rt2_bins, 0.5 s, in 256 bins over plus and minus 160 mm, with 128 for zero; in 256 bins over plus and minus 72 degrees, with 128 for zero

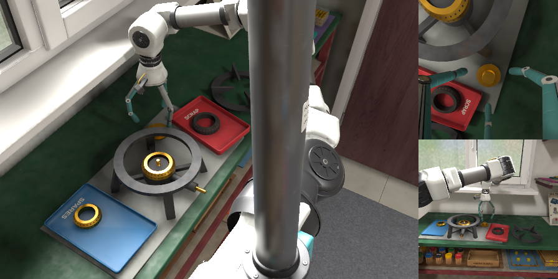R 588 -421 76, -1 0 -100, 97 -24 -1, 101, tips 0 -57 199, 50 29 199, -49 28 200. Base. Camera -47 271 966, 37 -58 -73, -83 -56 2

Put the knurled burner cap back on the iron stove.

0 128 128 120 127 128 137 107 128 128 128 128 128 128 128 128 128 128 128 128
